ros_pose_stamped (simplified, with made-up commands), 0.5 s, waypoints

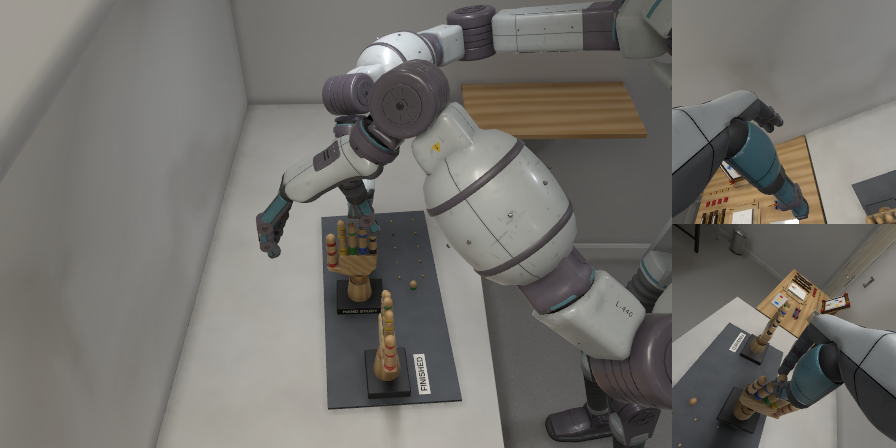R 703 -114 285, 2 1 -100, 16 99 1, 2, tips 21 41 153, 25 72 155, 9 55 79. L 805 205 567, 0 0 -100, -100 0 0, 119, tips 22 14 152, 30 -130 154, 6 -130 154. Base. Camera 842 861 1215, -6 -72 -69, -99 14 -5
right_pose: {position: {x: 0.7031, y: -0.1142, z: 0.2847}, orientation: {x: 0.081, y: 0.997, z: 0.005, w: 0.008}}
right_gripper: {position: 0.0021}
right_thumb: {thumb_x: 0.0213, thumb_y: 0.0414, thumb_z: 0.1530}
right_index: {index_x: 0.0246, index_y: 0.0725, index_z: 0.1550}
right_middle: {middle_x: 0.0085, middle_y: 0.0553, middle_z: 0.0786}
left_pose: {position: {x: 0.8047, y: 0.2053, z: 0.5672}, orientation: {x: -0.706, y: 0.708, z: 0.000, w: 0.002}}
left_gripper: {position: 0.1190}
left_thumb: {thumb_x: 0.0215, thumb_y: 0.0136, thumb_z: 0.1519}
left_index: {index_x: 0.0299, index_y: -0.1296, index_z: 0.1536}
left_middle: {middle_x: 0.0058, middle_y: -0.1301, middle_z: 0.1545}
base: {forward: 0.0000, left: 0.0000, turn_left: 0.000}

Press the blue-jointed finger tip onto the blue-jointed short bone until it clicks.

right_pose: {position: {x: 0.7031, y: -0.1142, z: 0.2787}, orientation: {x: 0.081, y: 0.997, z: 0.005, w: 0.008}}
right_gripper: {position: 0.0001}
right_thumb: {thumb_x: 0.0232, thumb_y: 0.0532, thumb_z: 0.1499}
right_index: {index_x: 0.0264, index_y: 0.0597, index_z: 0.1509}
right_middle: {middle_x: 0.0085, middle_y: 0.0547, middle_z: 0.0791}
left_pose: {position: {x: 0.8037, y: 0.2054, z: 0.5678}, orientation: {x: -0.707, y: 0.707, z: -0.007, w: 0.006}}
base: {forward: 0.0000, left: -0.0001, turn_left: 0.000}
